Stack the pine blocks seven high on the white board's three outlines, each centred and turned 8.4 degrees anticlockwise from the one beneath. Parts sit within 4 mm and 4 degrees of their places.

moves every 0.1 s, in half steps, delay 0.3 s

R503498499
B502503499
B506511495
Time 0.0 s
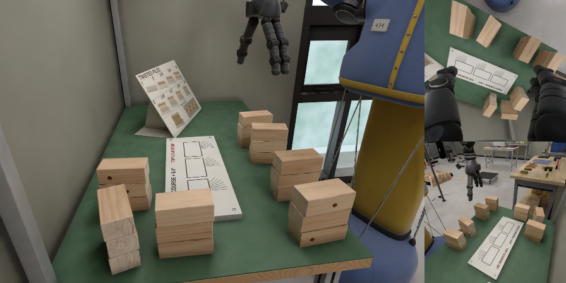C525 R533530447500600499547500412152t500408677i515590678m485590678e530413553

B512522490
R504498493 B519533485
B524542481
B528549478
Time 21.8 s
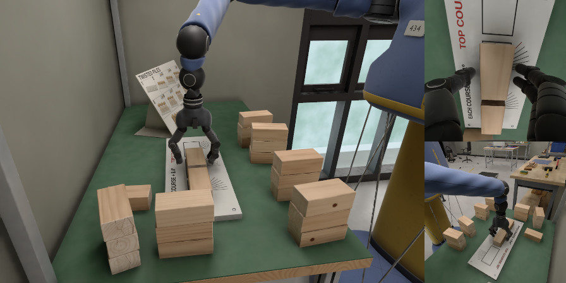C525 R485606446500600500599500514083t500446677i515552679m485552679e515474539

R483438480500480500500e500466479
R473454471500472500500e497472468
R467470465500466500500
R464484462500464500500
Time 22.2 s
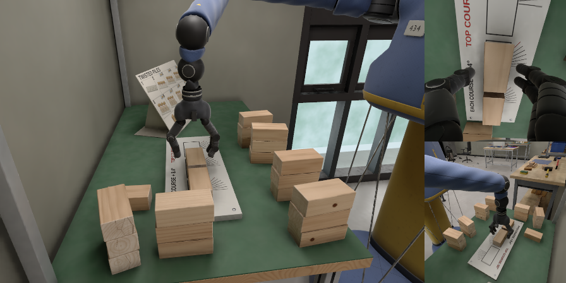C525 R484600446500600500599500516085t500446677i515553678m485554678e515469539

R464492462500462500500
R464496462500462500500
R466496462500462500500
R464496462499462502500
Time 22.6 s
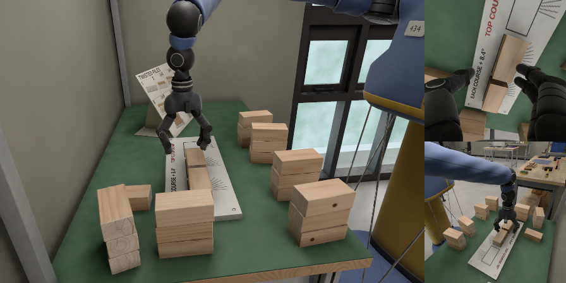C525 R477591438500600500592500540085t500446677i515553678m485554678e514463531

R464496462499462502500
R464498462499464502500
R464498460499462502500
R466496462499464502500e498496439
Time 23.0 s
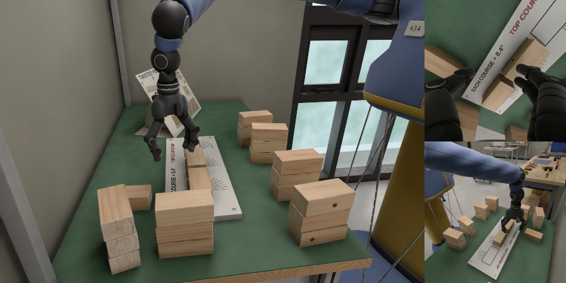C525 R469591430501600500576499564085t500446677i515553678m485554678e513462520

R466496462499464502500
R464496462499462502500
R465498464499462502500
R464496462499462502500e499516441
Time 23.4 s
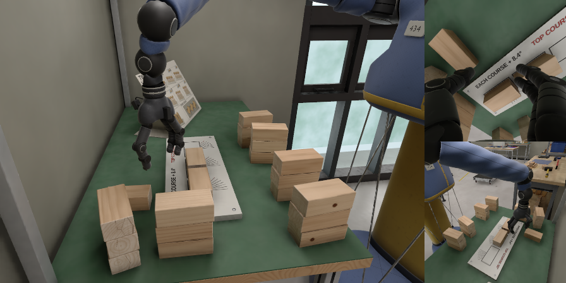C525 R461592422501600500556499583085t500446677i515553678m485554678e512461508

R464496462499464502500e498530447
R466498460499464502500e499528441
R466498462499464502500e502524438
R469502463499466502500e502530438
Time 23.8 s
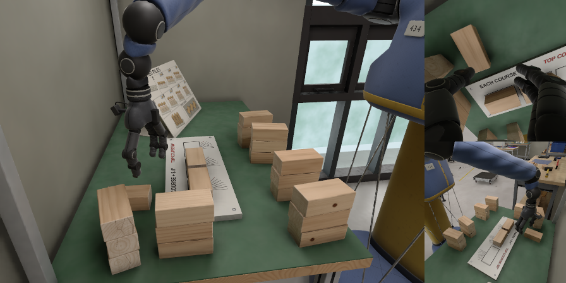C525 R454591416500600500534500594085t500446677i515553678m485554678e513461496

R473508471499470502500e501540450
R480516477499476502500
R488522484499484502500
R495522490
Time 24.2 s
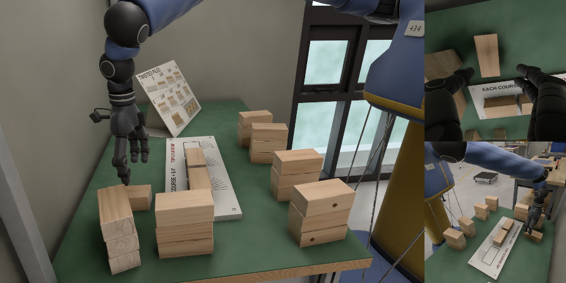C525 R445592407500600500505500600085t500446677i515553678m485554678e513465484

R497514495500496500500
R501504498
hold
hold
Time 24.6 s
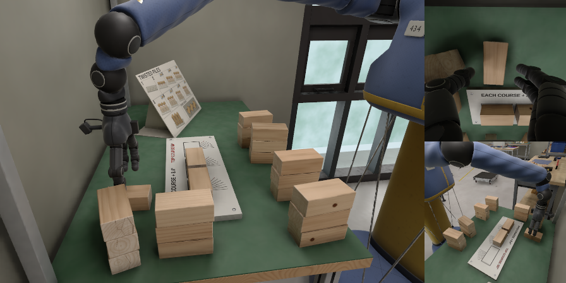C525 R441597403500600500492500600085t500446677i515553678m485554678e513471478

hold
R501510498499502502500t500505500i500495500m500495500
R501524496501504503500
R503536497t500505500i500495500
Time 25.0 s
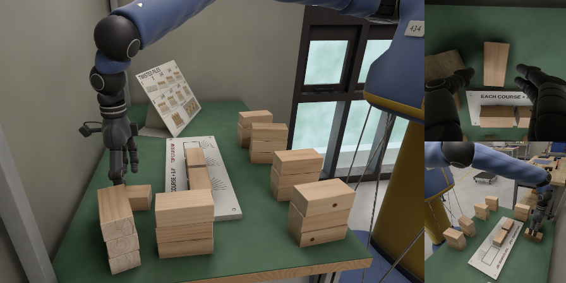C525 R441598403500600500491500600085t500446677i515553678m485554678e513471478

R503538497t500505500i500495500m500495500
R502536501t500505500i500495500m500495500
R504530501t500505500i500495500m500495500
R504520501t500505500i500495500m500495500
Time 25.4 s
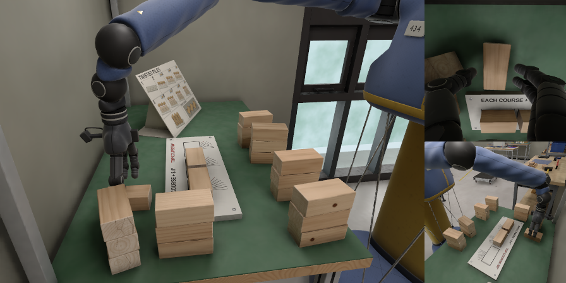C525 R441602402499600500492499600076t500450677i515548678m485549678e513475476

R503512499t500505500i500495500m500495500
R503506499t500506500i500494500m500495500
Rt500506500i500494500m500494500e499524496
R503500499t500501500i500500499m500494500
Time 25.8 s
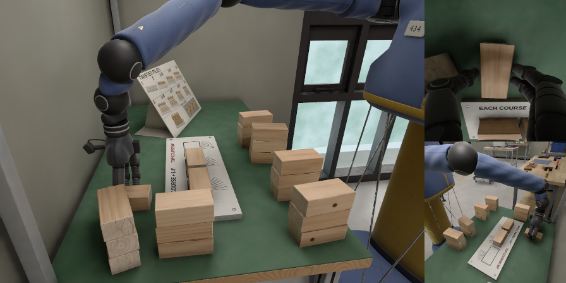C525 R441610403499600500492500600065t500456677i515543679m485544678e513479475

Rt500504499i500497499m500498499
Rt500509498i500493499m500495499
Rt500515496i500489498m500491498
Rt500515496i500488498m500489498
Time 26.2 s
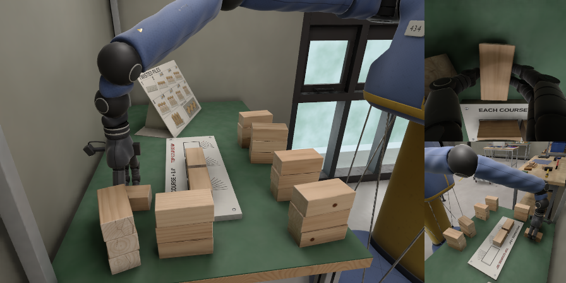C525 R441611403499600500492500600057t500460677i515539679m485539679e513482476

hold
R504486501498500499500i500488498m500489498
R504466501
R503442503499502497500
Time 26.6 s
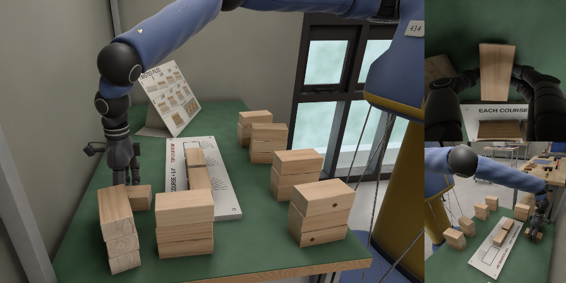C525 R441611402499600501492499600055t500462676i515539678m485539678e513482476

R506424506501504498500
R512426521500512500500
R523444541500524500500
R531464562501534498500
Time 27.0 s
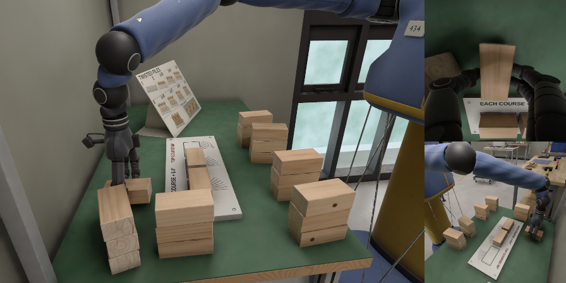C525 R441605403500600500493500600055t500462676i515539678m485539678e513478478

R536476568501538498500
R537482570500538500500
R539484571501538498500
R539484569501538498500
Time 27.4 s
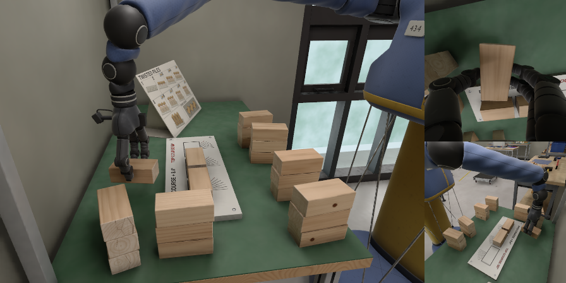C525 R446593413500600499512501599055t500462676i515539678m485539678e512470491

R538484568501540498500
R537486570501540498500
R538486573501540498500
R537488570501538498500
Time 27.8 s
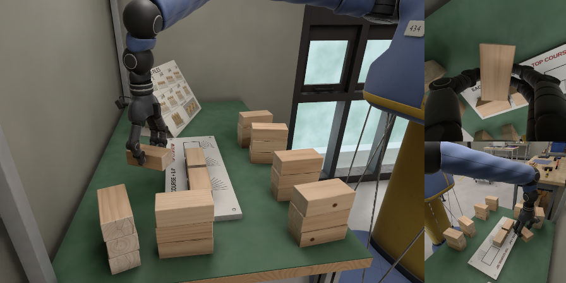C525 R454590428499600499540501592055t500462676i515539678m485539678e511468512

R537490570503538499500e514500571
R538492568503538499500e515500567
R538490568501538498500e518488564
R537492570501540498500e522480565
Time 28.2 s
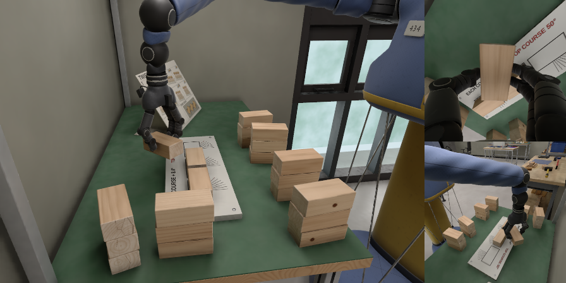C525 R461588443499600499565501576055t500462676i515539678m485539678e514468531

R539494571500540500500e523492568
R539496571500538500500e524506572
R537496570501538498500
R536496568501538498500
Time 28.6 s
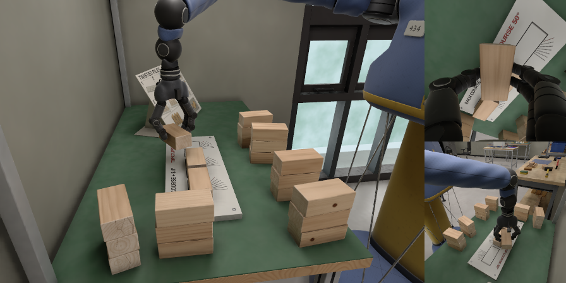C525 R469587458499600499584501554055t500462676i515539678m485539678e518465546

R536500561503534499500
R528506551503528499500
R520512538501522498500
R514516523500514500500
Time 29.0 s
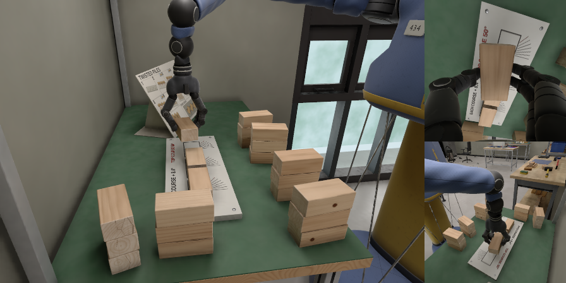C525 R476587473499600499596501529055t500462676i515539678m485539678e524466562

R510514514500508500500
R506508506
hold
R503498499
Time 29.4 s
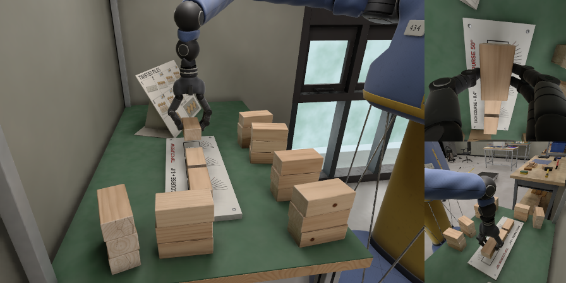C525 R480591480500600500599501515055t500462676i515539678m485539678e527469571

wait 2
R503510499500502500500
R501528496500504500500
R501542496e492520491
R503546499
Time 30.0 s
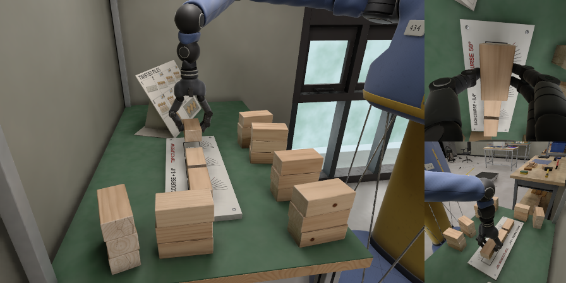C525 R480592481500600500599500514055t500462676i515539678m485539678e528471571

R504542501
R504534499
R503520499
R503510499
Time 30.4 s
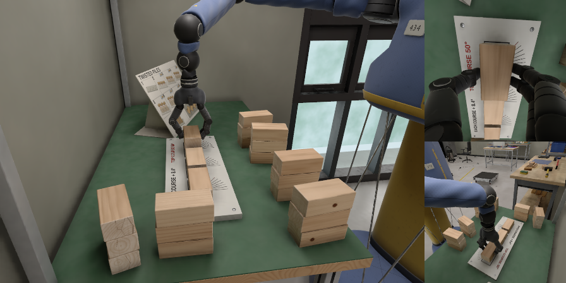C525 R480601481500600500599500512055t500462676i515539678m485539678e526474570

hold
hold
Rt500511498i500491499m500491499
R503496499t500504500i500497500m500497500
